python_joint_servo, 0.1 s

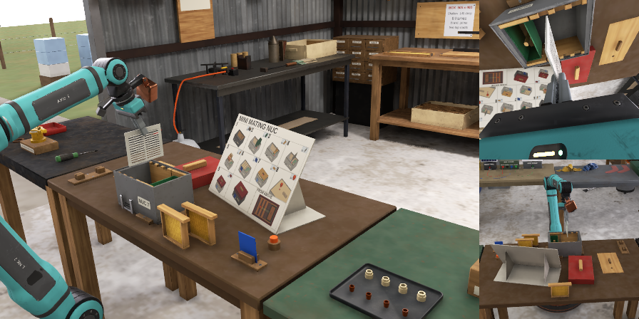R joints -6 -30 108 -3 79 9, 416 25 270, 39 -2 -92, 6 100 1, 2. Base. Camera -439 -1208 673, 68 65 -34, 67 -74 -6
arm.servo_j([-0.107, -0.523, 1.885, -0.059, 1.381, 0.165])
arm.gripper.move(0.002)
base.move(0.000, 0.000, 0.000)

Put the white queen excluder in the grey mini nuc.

arm.servo_j([0.028, -0.531, 1.902, -0.014, 1.367, 0.032])
arm.gripper.move(0.000)
